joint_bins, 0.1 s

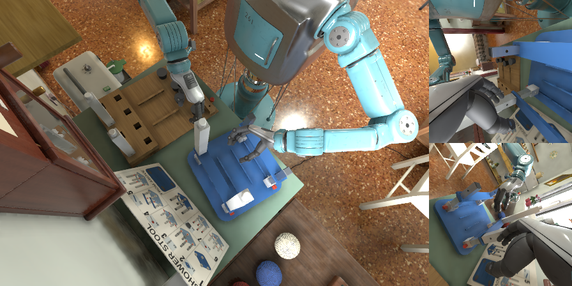R joints 92 16 -81 90 80 -55 -20, 514 74 1036, 32 4 -95, 1 100 4, 51, tips 15 14 124, 21 79 125, 4 80 125. L joints 25 72 -18 120 99 -50 -99, 473 270 1005, 75 -13 -64, 27 95 13, 50, tips 15 -14 125, 21 -80 126, 4 -79 126. Torso joints 309. Base. Camera 714 352 1732, -26 -19 -95, -75 66 7

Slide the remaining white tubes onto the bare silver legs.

128 129 128 129 128 128 128 135 128 128 128 128 128 128 128 128 128 129 127 127 129 126 127 130 134 128 128 128 128 128 128 128 128 128 128 128 125 128
